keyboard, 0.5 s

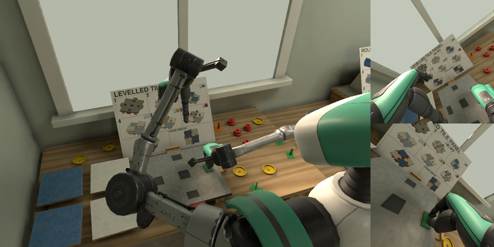R 88 733 715, 1 98 19, -21 -18 96, 0, tips 15 40 124, 16 53 126, 6 44 66, -10 41 59, -22 40 54. L -20 447 674, 0 100 0, 36 0 -93, 96, tips 15 12 123, 21 -106 124, 4 -106 125, -13 -107 122, -28 -104 102. Base. Camera 798, 0 60 80, 100 0 0

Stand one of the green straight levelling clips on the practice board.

R> a3 f3 s6
